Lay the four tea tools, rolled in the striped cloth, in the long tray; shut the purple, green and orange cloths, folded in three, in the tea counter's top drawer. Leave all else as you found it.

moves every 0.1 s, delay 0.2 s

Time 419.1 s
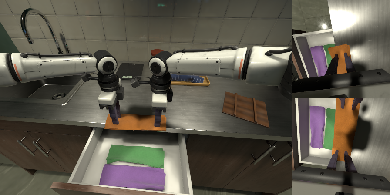C540 R512611344501600500509500600025e568525297 L469611347500600500509500600025e409531304 E505540

hold
R500500500
R500498500 L500499500
R500495500 L500496500
R500493499 L500493500
R500492498502500501500 L499491498502500500500
R500492497506500501500 L499491496505500499500
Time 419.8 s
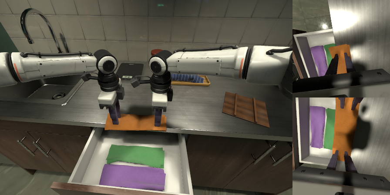C540 R512609343501600500509500600025e568524297 L469610347500600499509501600025e409530303 E505540

R500493495511500501500 L499493496511500499500
R500495493515499502500 L498495495515500499500
R499495492517499502500e518478490 L498496493517500498500
R499496491517499503500e514478490 L498496493517500498500
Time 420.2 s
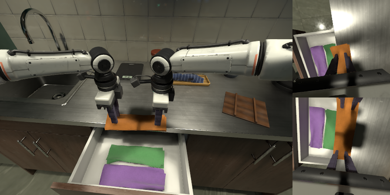C540 R512606342499599512509488599025e575518294 L468607345501599511509489599025e402528300 E505540

R499497491517499503500 L498497492517500499500
R501498490517499502500 L499498491517500499500
R501499489517499502500 L500498490517500498500
R501499489517498502500 L500499490516500498500e492502494
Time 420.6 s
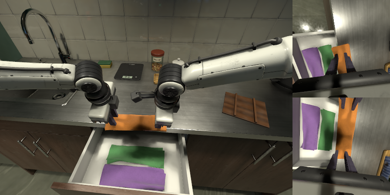C540 R512605338495592538508463592025e580510290 L467605342503593537508463592025e394527295 E505540

R501500490516498501500 L500499491516500499500
R501500491516498501500e497504503 L500499491515500499500
R500500492513498502500e496504503 L500500492513500499500
R500499494510499502500e497506503 L500501494510500499500
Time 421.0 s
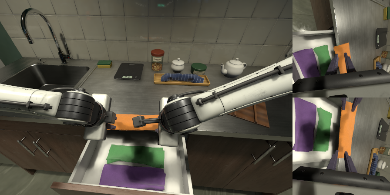C540 R513604333492580560507441580025e580509290 L467604338505581559507441580025e392529293 E505540

R501500496507500501500 L501500496507500499500
R500500498504500500500 L500500497504500500500
R500500499 L500500499
R500501499501500500500
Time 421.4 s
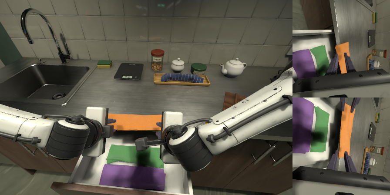C540 R513604331489570570507430571025e579511291 L467604335507572570506430571025e392533294 E505540

hold
hold
R500500501500500500531 L500500501500500500531
R500501502 L500501501
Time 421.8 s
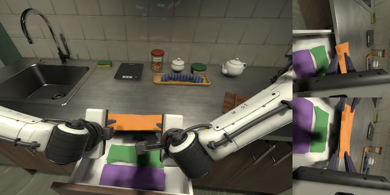C540 R513604330489569571507429570025e579512291 L467604335506571570506430571025e392533294 E505540

R500502503 L500503502
R500504503 L500504503
R499505504 L500505505
R499506506 L501505506
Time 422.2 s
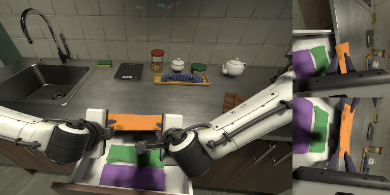C540 R513605331489569571507429570042e579513292 L467605335506571570506430571042e392533294 E505540

R499506507 L501506506
R499506507 L500507507
R498506506 L500507507
R499506506 L501506506
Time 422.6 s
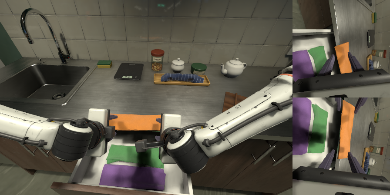C540 R512608334489569571507429570056e579515293 L468608338506571570506430571056e393535294 E505540

R499505505 L501505505
R500504504 L500504503
R500503502 L500503502
hold
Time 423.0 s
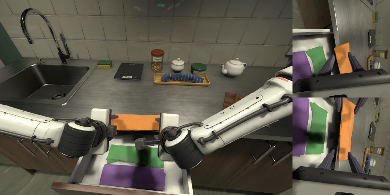C540 R512610336489569571507429570056e578517293 L468610341506571570506430571056e393536295 E505540

R500501501
L500500500
hold
hold
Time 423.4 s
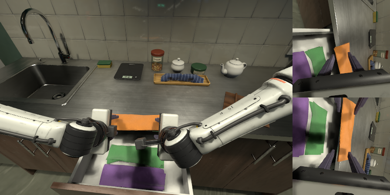C540 R512611337489569571507429570056e578517293 L468611341506571570506430571056e393536295 E505540

R500499500500500499496 L500500500500500500496
hold
hold
hold
R500501500500500501496 L500500500500500500496
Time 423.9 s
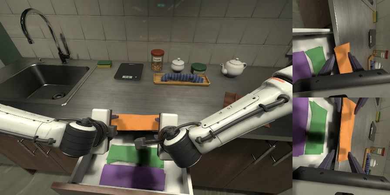C540 R512611337490570571507429570055e578517293 L468611341506571570506430571056e393536295 E505540

hold
R500500500500500500496 L500500500500500500496
hold
R500500500500500500496 L500500500500500500496
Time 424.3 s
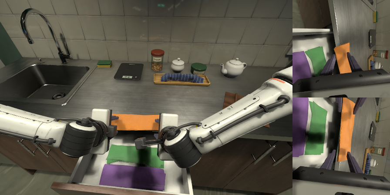C540 R512611337489569571507429570044e578517293 L468611341506571570506430571044e393536295 E505540

hold
R500500500500500500496 L500500500500500500496
hold
R500500500500500500496 L500500500500500500496
